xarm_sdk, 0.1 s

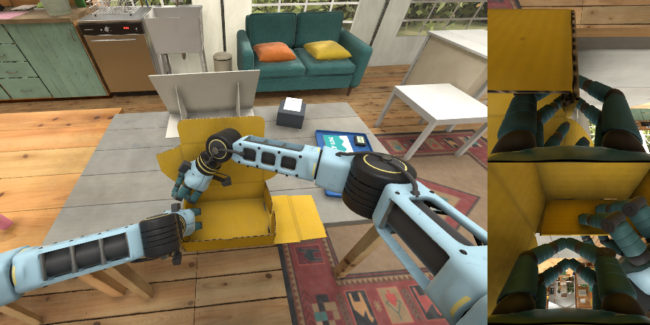R 506 133 893, 0 61 -79, -100 0 0, 0, tips 18 -8 128, 19 1 127, -19 5 128, -19 -4 128. L 466 127 831, 61 -1 -79, 2 100 0, 7, tips 19 12 128, 19 -11 128, -19 -10 129, -19 13 128. Base. Head -6 46. Camera 135 -6 1391, 69 -7 -72, -10 -99 0
right.set_servo_cartesian([505.6, 133.3, 892.6, -179.8, 37.5, -90.1])
right.set_gripper_position(0)
right.move_thumb(17.9, -8.0, 128.4)
right.move_index(18.6, 1.5, 127.1)
right.move_middle(-18.6, 5.4, 127.9)
right.move_ring(-18.6, -4.1, 128.1)
left.set_servo_cartesian([465.6, 127.4, 831.4, -179.8, 37.4, 178.9])
left.set_gripper_position(52)
left.move_thumb(18.8, 12.3, 127.5)
left.move_index(18.6, -10.7, 128.1)
left.move_middle(-18.6, -10.4, 129.4)
left.move_ring(-18.6, 12.5, 128.4)
base.move(0.0, 0.0, 0.0)
head.move(-5.8, 45.9)

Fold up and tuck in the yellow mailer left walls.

right.set_servo_cartesian([497.3, 92.9, 911.0, -184.4, 32.7, -106.0])
right.set_gripper_position(11)
right.move_thumb(18.9, -16.5, 129.8)
right.move_index(18.6, 12.5, 128.5)
right.move_middle(-18.6, 12.5, 128.4)
right.move_ring(-18.6, -12.6, 128.6)
left.set_servo_cartesian([465.4, 127.4, 831.4, -180.0, 37.5, 178.8])
left.set_gripper_position(28)
left.move_thumb(18.8, 10.8, 127.7)
left.move_index(18.6, -9.7, 127.1)
left.move_middle(-18.6, -9.3, 128.7)
left.move_ring(-18.6, 11.2, 128.2)
base.move(-0.1, 0.0, 0.0)
